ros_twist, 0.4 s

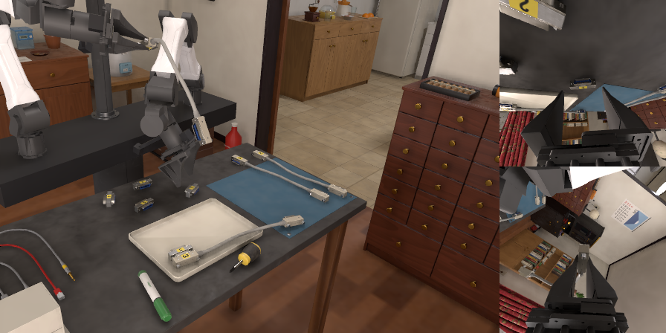R 338 -144 412, 61 78 -16, -27 39 88, 16. L 362 -47 41, 54 19 -82, -33 94 1, 69. Camera 1087 -762 617, -51 73 -46, 79 60 8

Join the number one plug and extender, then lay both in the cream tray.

right_twist: {linear: {x: 0.000, y: 0.000, z: 0.000}, angular: {x: 0.00, y: 0.01, z: 0.00}}
right_gripper: {position: 0.006}
left_twist: {linear: {x: 0.007, y: -0.002, z: -0.011}, angular: {x: -0.01, y: -0.01, z: 0.00}}
left_gripper: {position: 0.069}
